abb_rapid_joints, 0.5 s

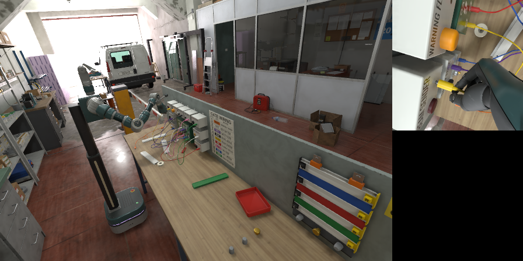R joints 48 26 -32 94 47 -93 148, 652 -78 1155, 51 73 -46, 1 -54 -84, 0, tips 15 41 125, 16 54 126, 6 44 74, -10 40 66, -22 39 60. Torso joints 867. Base. Camera 80 -1814 1763, 40 80 -44, 86 -49 -11
MoveAbsJ [48.2,26.4,-31.7,94.4,47.0,-92.8,148.2], vmax, fine, tool0;
g_MoveTo 0.0;
Set_thumb [15.2,40.8,125.0];
Set_index [16.3,54.4,126.0];
Set_middle [6.5,43.6,74.0];
Set_ring [-9.7,40.2,65.6];
Set_little [-21.6,39.3,59.6];
Set_torso [867.2];
Set_base [0.0,0.0,0.0];

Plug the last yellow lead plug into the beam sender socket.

MoveAbsJ [48.9,27.7,-31.8,94.2,48.8,-92.8,148.2], vmax, fine, tool0;
g_MoveTo 0.4;
Set_thumb [16.6,61.0,118.2];
Set_index [20.0,35.1,118.7];
Set_middle [6.5,43.7,70.0];
Set_ring [-9.7,40.2,61.8];
Set_little [-20.3,39.3,55.8];
